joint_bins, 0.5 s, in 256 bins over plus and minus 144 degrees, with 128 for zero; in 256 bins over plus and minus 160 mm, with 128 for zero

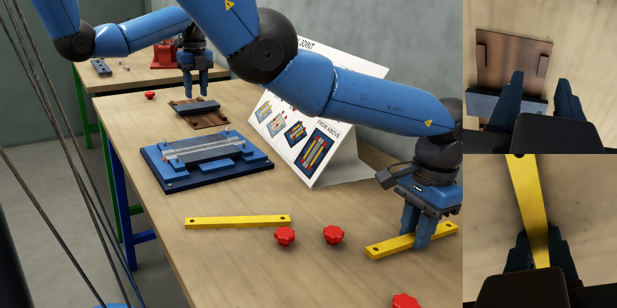R joints 30 32 44 0 -75 -17, 529 -479 866, 0 0 -100, -23 -97 0, 22. L joints 0 9 95 0 -104 -100, 492 215 961, 0 0 -100, -99 17 0, 37. Torso joints 832. Base. Camera -58 -713 1303, 53 72 -45, 81 -59 1

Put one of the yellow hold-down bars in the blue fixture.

125 119 151 128 114 130 0 128 128 128 128 128 128 99 128 128 128 128
